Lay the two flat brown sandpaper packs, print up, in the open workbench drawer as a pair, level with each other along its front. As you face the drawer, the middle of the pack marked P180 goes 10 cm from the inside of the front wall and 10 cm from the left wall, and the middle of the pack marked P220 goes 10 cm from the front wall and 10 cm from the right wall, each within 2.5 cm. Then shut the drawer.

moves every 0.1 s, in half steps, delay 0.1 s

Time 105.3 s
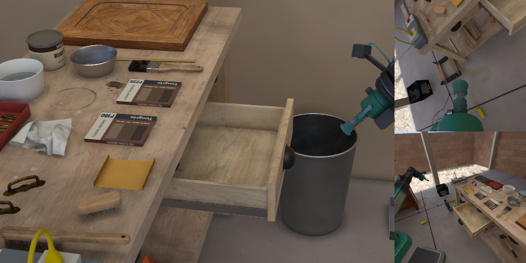C531 R558651496435575511551531580040e608624505

hold
R493502506
R483504515
R467510530500500496500
R449516548498502493500
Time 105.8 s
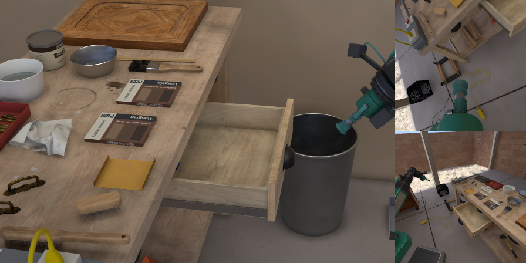C531 R556651498435576511551531580040e606624506

R432522563497502492500
R422526572497502490500
R419524574498502488500
R421524574498504488500
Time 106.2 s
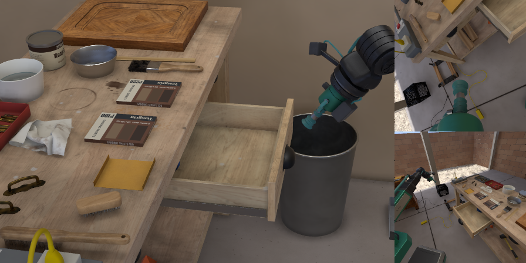C531 R541656512441580511554529579040e593626516

R421526574496504488500
R419526575496504488500
R419524575496504488500
R419524574497504486500
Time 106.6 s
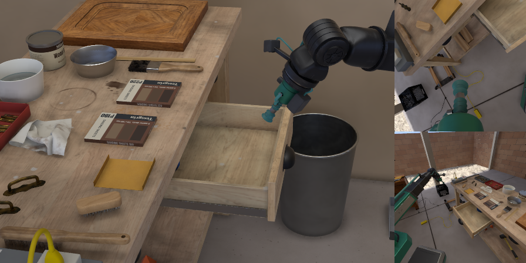C531 R525661527449585510559526577040e574627529

R419524575497504486500
R421526574497504486500
R422526572497502486500
R420524572495502485500
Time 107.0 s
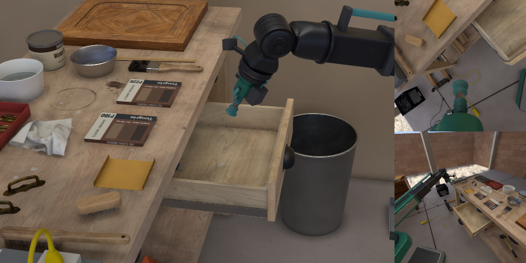C531 R508667543458590509563522574040e554629542

R419524575495504485500
R420526576497504486500
R422524572497504486500
R422524572498504484500
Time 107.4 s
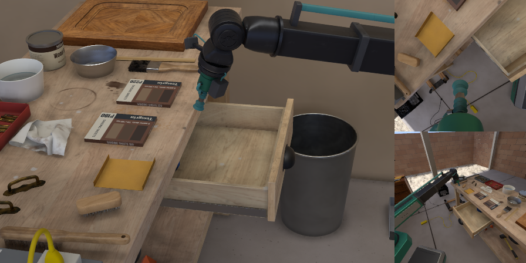C531 R493671557467594507566518573040e533631556

R419524574495504485500
R419524575495504485500
R419526575497504486500
R421526574497504486500
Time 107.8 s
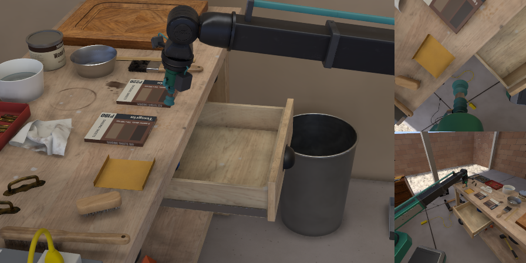C531 R474677574479598504570512570040e511634570

R419526574497504486500
R421524574496502488500
R422526572498502488500
R422530572498502488500
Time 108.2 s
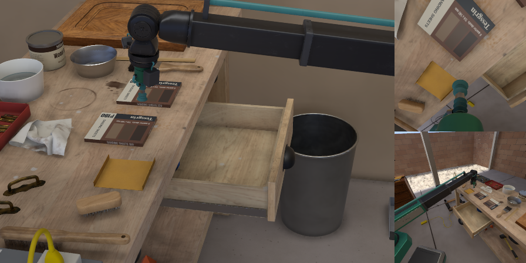C531 R457683590489599502573506568040e489638585

R429540566497504490500
R436556559497504490500
R455564543497502490500
R473566526
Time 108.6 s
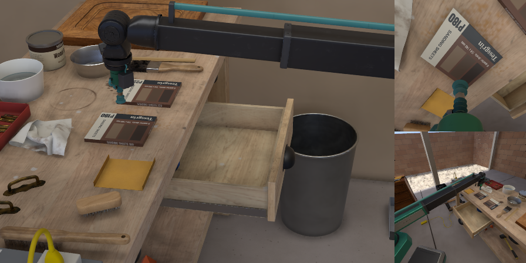C531 R442693603497600501575502566040e470645599

R487556512499500497500
R494538504499500497500
R500518500
hold
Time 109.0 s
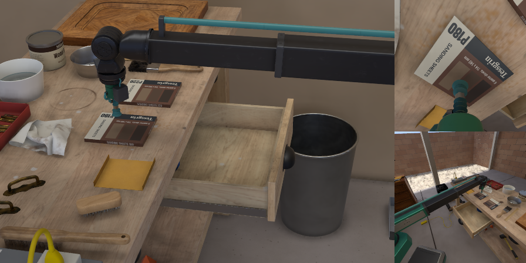C531 R440703606500600500575500566040e465655603

R501500498
hold
R500500500500500500460
R502506501
R504516501
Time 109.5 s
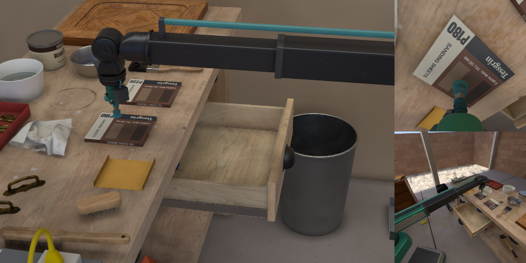C531 R440703606500600500575500566040e465656602

R505530504
R507540505
R506538502
R504528501
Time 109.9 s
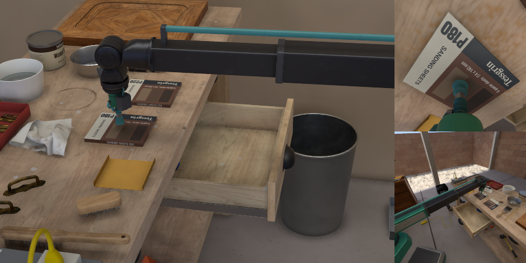C531 R441710606500600500575500566000e466661603

R502516501
hold
R500504500
hold
hold
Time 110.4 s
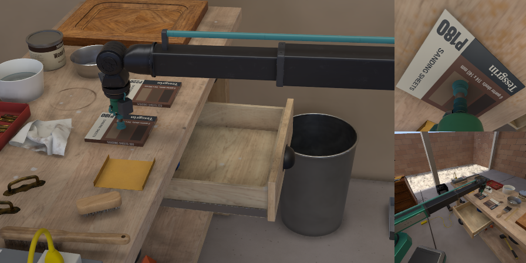C531 R441712606500600500575500566000e466664603

R500496500
R500484500
R504462500
R515438500
R538438498
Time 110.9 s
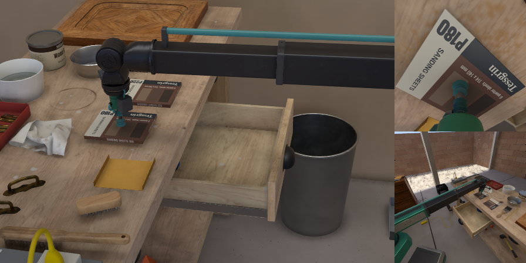C531 R442709606500600500575500566000e466661603

R562454495
R587474491
R600490492
R604500492
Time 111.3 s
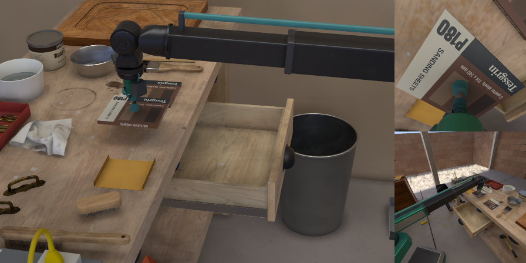C531 R454699605500600500575500566000e478652602

R607502491
R607502491
R606500492
R606504492
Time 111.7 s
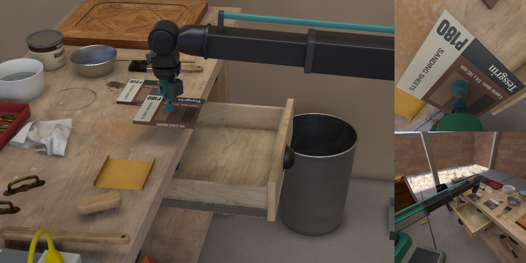C531 R476699604500600500575501566000e501653600

R604508492
R598522491
R589540492
R569562493
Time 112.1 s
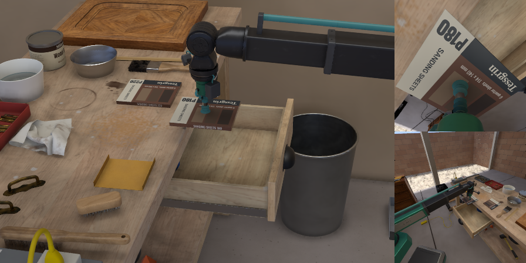C531 R495700602500600500575501566000e523655598

R548580493
R524580494
R510574497
R503554499
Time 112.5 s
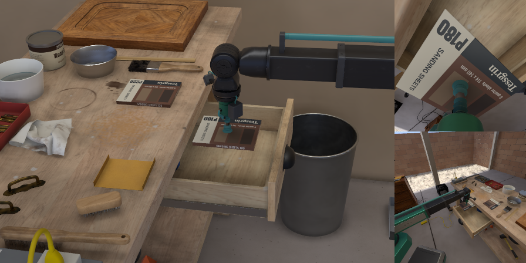C531 R509716601500600500575500566000e534668597

R500534500
R500518500
R500506500
hold
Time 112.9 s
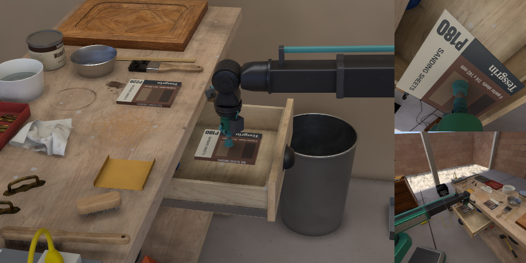C531 R509725601500600500575500566000e534675597

hold
R501510498
R501526496
R504552495
R505572493
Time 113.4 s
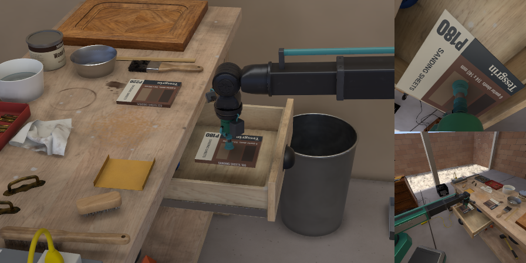C531 R509727600500600500575500566000e534677597

R504582495
R501582496
R501570498
R500552500
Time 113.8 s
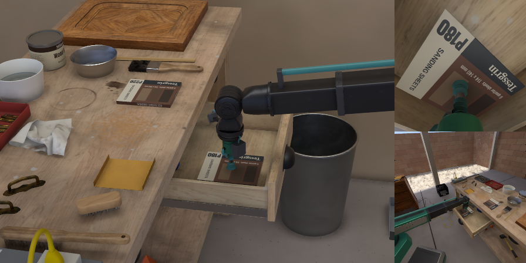C531 R510744599500600500575500566000e535692596

R500534500
R500522500
R500510500
hold
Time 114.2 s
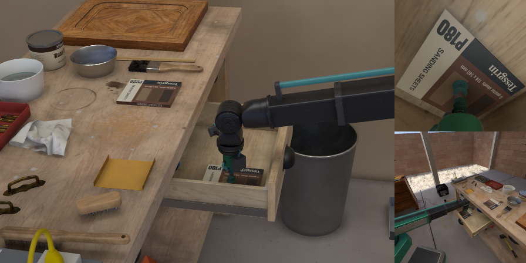C531 R510752599500600500575500566000e534699596

hold
R500504500500498500530
hold
hold
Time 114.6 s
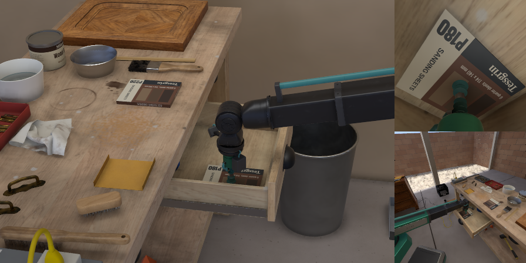C531 R510752599500600500574500567000e534699596

R500502500
hold
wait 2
R502498501
R500488500
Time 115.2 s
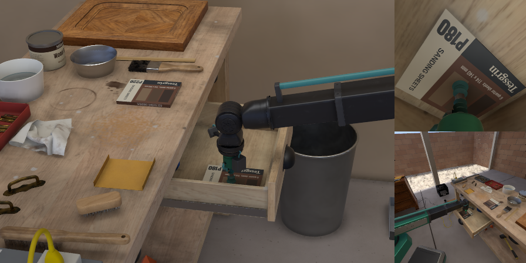C531 R510752599500600500574500567040e534699596

R500476500
R499456504
R497428507500502500500
R492404516
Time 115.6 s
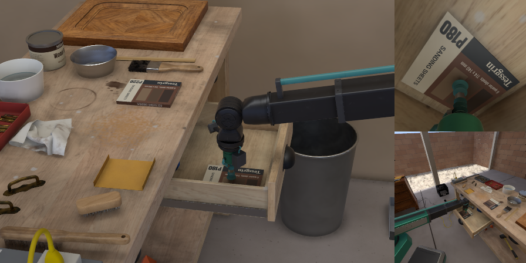C531 R510747599500600500574500567040e535695596

R486394525500504500500
R481394531500504500500
R480394535500504500500
R476396538500506500500
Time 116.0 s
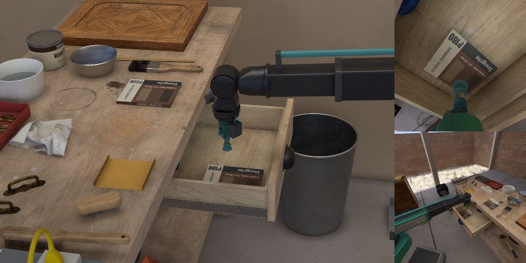C531 R508729603500600500576500565040e532676600

R470400542500506500500
R459410548500506500500
R447426559501506498500
R435444567501506498500
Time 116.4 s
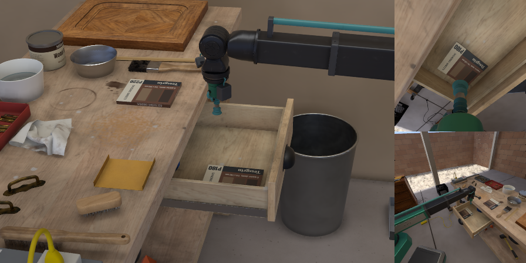C531 R501705613500600500578501562040e526658608

R423462571500506500500
R417476575500508500500
R415488574500508500500
R412492575502506501500
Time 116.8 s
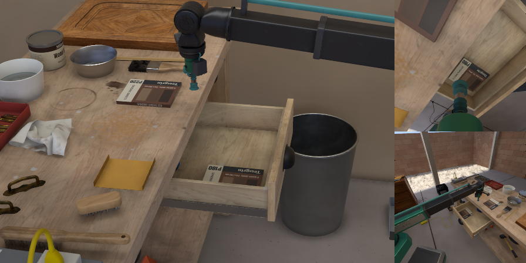C531 R486696627500600500581500558040e510650621

R415494574502506501500
R417496573500506500500
R418502571
R428518562500504500500
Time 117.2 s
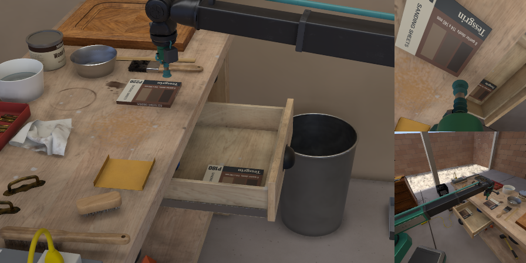C531 R468694643500600500584500554040e491648636

R449536542
R471542525
R489534511501502503500
R497522503
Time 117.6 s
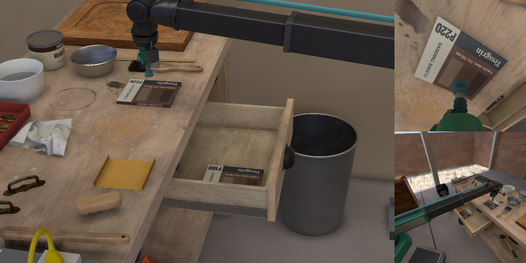C531 R456701653501600500585500553040e480654645

hold
R500502500
hold
hold
R500510500500500500460
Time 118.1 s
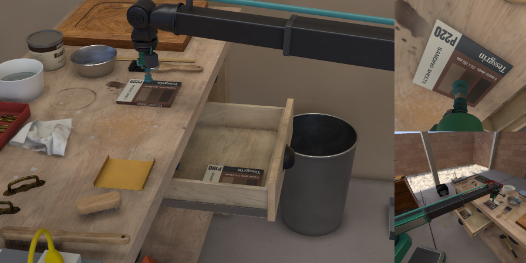C531 R456703653499600500585500552040e480656645

R500522500
R500534500
R501538498
R501534498
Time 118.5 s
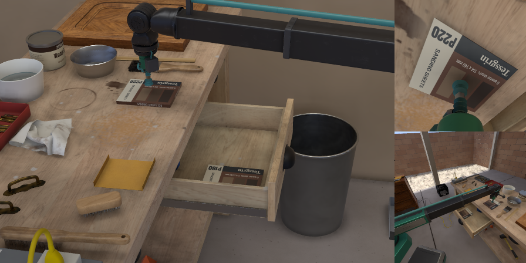C531 R456708653500600500585500552000e480660645

R500524500
R500510500
hold
hold
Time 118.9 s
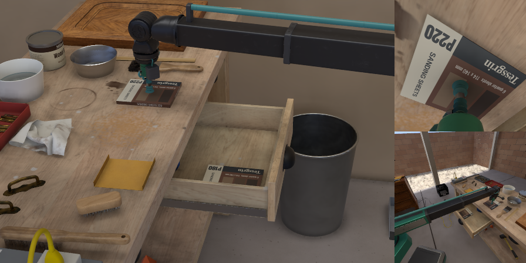C531 R456712653499600500585500552000e480664645

R500490500
R500474500
R512448498
R528432494
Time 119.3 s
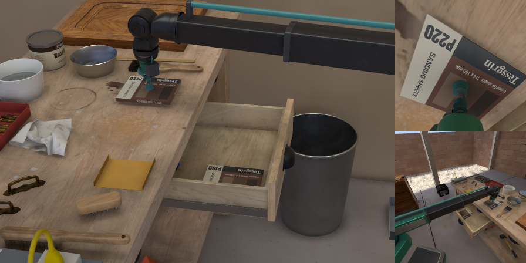C531 R456709653499600500585500552000e480662645

R556442490
R581464485
R602488482
R609498481
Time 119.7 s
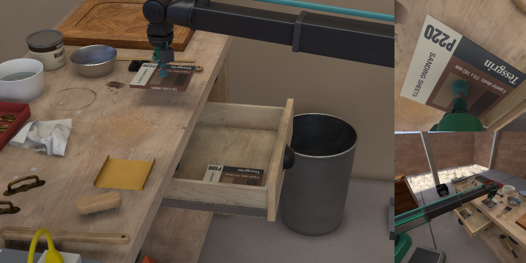C531 R470699651499600500585500552000e491653643

R609502479
R610502477
R612502478
R611506479499500497500
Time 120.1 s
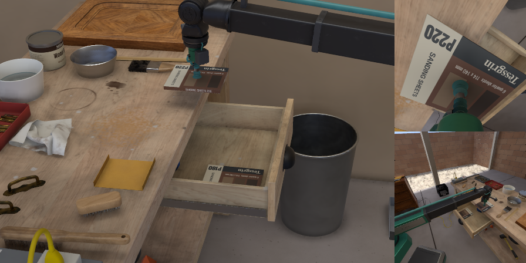C531 R493699646499600500585501552000e514653638

R604522483
R590544484
R569566489
R549584491
